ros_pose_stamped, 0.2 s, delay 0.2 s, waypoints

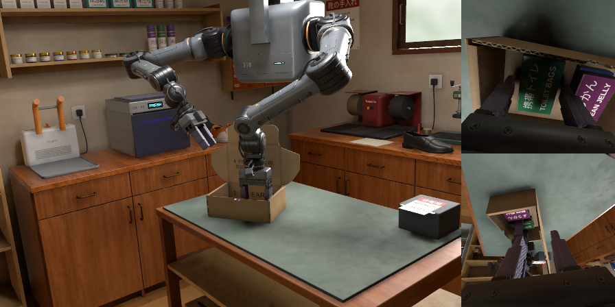R 291 -124 1052, -8 57 -82, -98 -18 -2, 40. L 338 97 874, 0 0 -100, 17 -98 0, 70. Base. Camera 1471 839 1359, -79 -58 -22, -58 81 -7
right_pose: {position: {x: 0.2909, y: -0.1238, z: 1.0519}, orientation: {x: -0.733, y: 0.610, z: 0.224, w: 0.201}}
right_gripper: {position: 0.0402}
left_pose: {position: {x: 0.3378, y: 0.0965, z: 0.8745}, orientation: {x: -0.996, y: -0.087, z: 0.002, w: 0.000}}
left_gripper: {position: 0.0703}
base: {forward: 0.0000, left: 0.0000, turn_left: 0.000}

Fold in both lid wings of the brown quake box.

right_pose: {position: {x: 0.2906, y: -0.1236, z: 1.0513}, orientation: {x: -0.733, y: 0.610, z: 0.224, w: 0.201}}
left_pose: {position: {x: 0.3402, y: 0.1135, z: 0.9675}, orientation: {x: -0.987, y: -0.159, z: 0.019, w: -0.028}}
base: {forward: -0.0001, left: -0.0001, turn_left: 0.000}
